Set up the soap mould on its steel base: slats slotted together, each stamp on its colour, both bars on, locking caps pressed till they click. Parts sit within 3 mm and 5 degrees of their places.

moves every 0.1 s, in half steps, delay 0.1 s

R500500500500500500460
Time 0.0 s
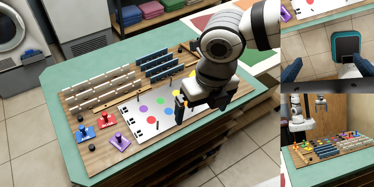C550 R533612324501600499595500532110e607512286

R506500519500496500460
R517500549500490500460
R530500575500484500460
R539500587500480500460
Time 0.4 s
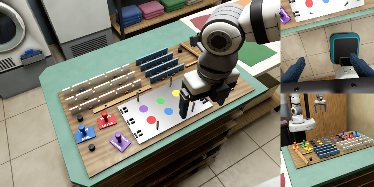C550 R535612331501600499593500536093e606512287

R547500590502478501460
R554498590503476500460
R560498589503478500460
R562500585501478498466
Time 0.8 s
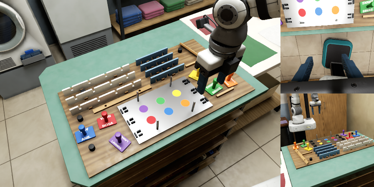C550 R546612350500600499586500551057e606512291

R568500580501478498500
R573500576501478498500
R577500571503480500500
R578500567503480500500
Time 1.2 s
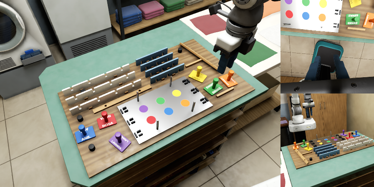C550 R560612367500600499577501564027e607513296

R567500555501482498500
R552500537501488498500
R531500519501492498500
R513498506
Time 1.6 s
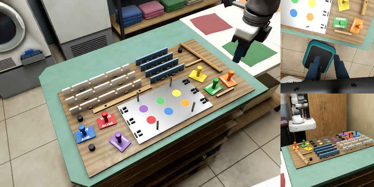C550 R573612377499600500569501572027e608513300

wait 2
R500500500
B500500503
B500500512
B500500526
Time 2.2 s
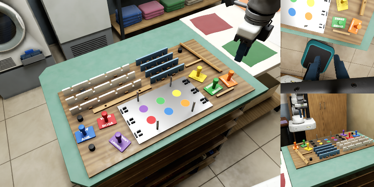C550 R574612378500600500568500573027e609513300

R498500499 B500500542
B500501558
R498500499 B501501573
R498500499 B501501587
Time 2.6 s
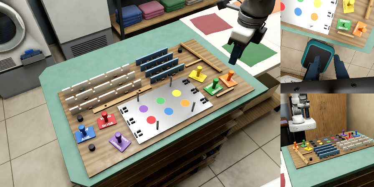C550 R567612374500600500563500577027e607513299

B501502597
R498500499 B501503605
B503504609
B503505612
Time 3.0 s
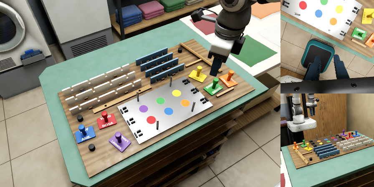C550 R549612362500600500548500588027e602513296

B500503611
R506498499 B499505607
B501510591
B500510580
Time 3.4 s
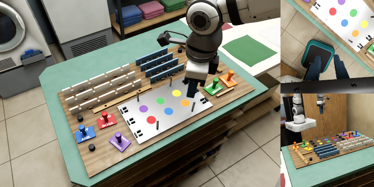C550 R528611341500600500524500597027e595513291

R500502503 B498508572
B500511559
B500513544
R493504500 B500512533
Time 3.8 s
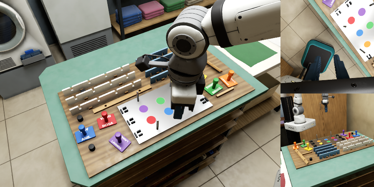C550 R517611326500600500509500600027e592513286

R509496504 B504512520
B511513502
R493504503 B521513480
B531510454
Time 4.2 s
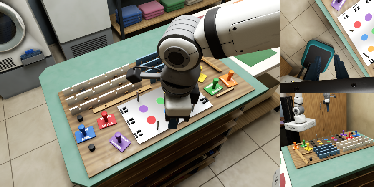C550 R513612319500600500502500600027e590513285

R500500507 B538509432
B543507414
R500500500500502500500 B546505403
B547502395
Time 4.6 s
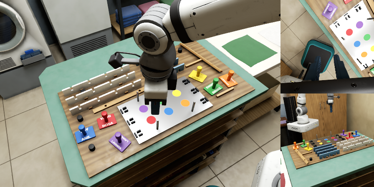C550 R503612334500600500508500600027e579513295

R500500503 B544501394
B539499400
B532497416
B522495436
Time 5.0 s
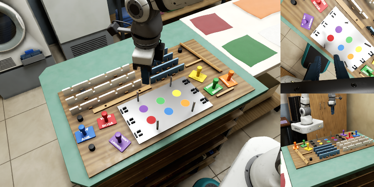C550 R500612361500600500526500597027e567513309

B512493461
R502498494
R502498494500498500500
R500500497
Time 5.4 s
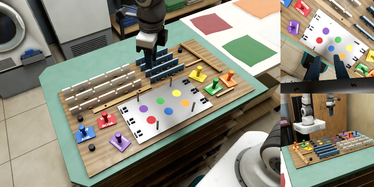C550 R503612374500600500536500593027e565513315

hold
hold
hold
hold
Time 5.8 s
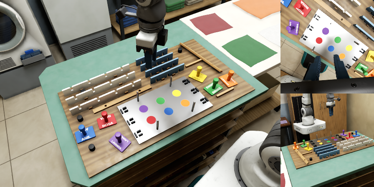C550 R503612374500600500536500593027e564513316

hold
hold
R477520508500488500500 B500500500
R450544519500474500500
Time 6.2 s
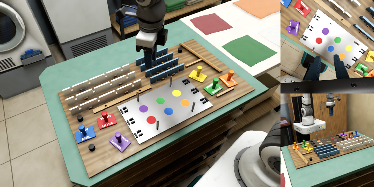C550 R503612375500600500536500593027e564513316

R430562526500466500500
R428564525500464500500
R428562525502462501500
R424564527502462501500
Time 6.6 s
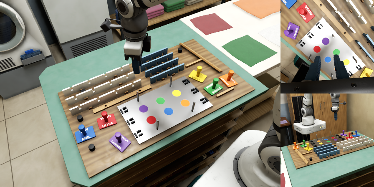C550 R490623379500600500514500599027e551519326

R424566527500462500500
R425566526500462500500
R427566527502462501500
R427566527502462501500
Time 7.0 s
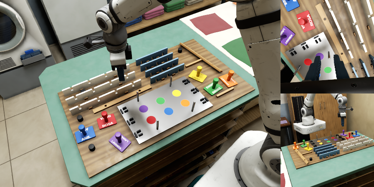C550 R474638385501600500486501599027e536529336

R431570525500462503500
R441576522500464503500
R457574516502474501500
R474566509500484500500
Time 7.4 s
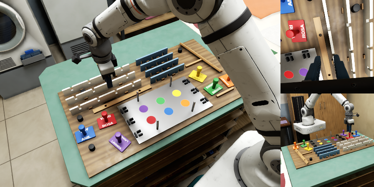C550 R460653390500600500459500591027e522542344

R489546505
R499526502
R500508500
R501502498
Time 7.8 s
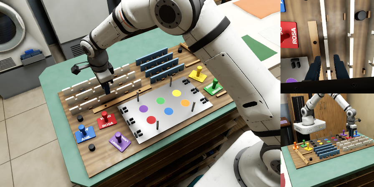C550 R457664392500600499452501588027e517549347

R500500500
hold
R500502500
R500522500
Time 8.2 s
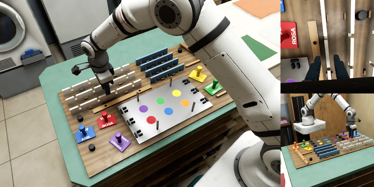C550 R457664391500600500453500588027e517549347

R498540499502500501500
R498542499
R500534500
R500522500
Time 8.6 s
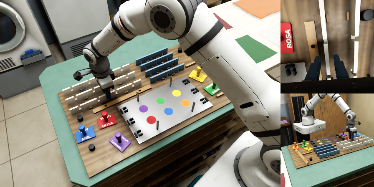C550 R456672391500600500453500588027e515552349

R500512500
R500506500
hold
hold
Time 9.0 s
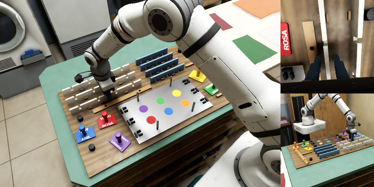C550 R456674391500600500453500588027e514554349

R501498498500500500472
hold
hold
R500500500
hold
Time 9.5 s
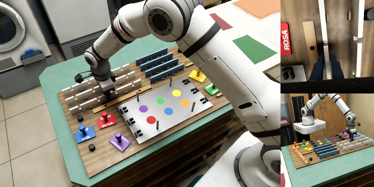C550 R456674391500600500453500588011e514554349

hold
R500496500
R500476500
R500448500
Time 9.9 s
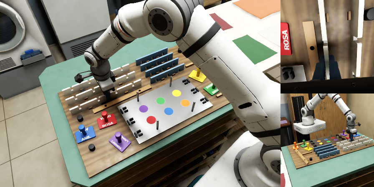C550 R456674391500600500453500588007e514554349

R503420500
R507406497
R530412489
R555428478
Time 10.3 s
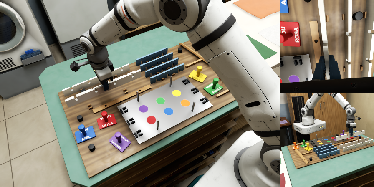C550 R457657391499600500453499588007e519546346

R578456469
R591480464
R597496463
R600498463
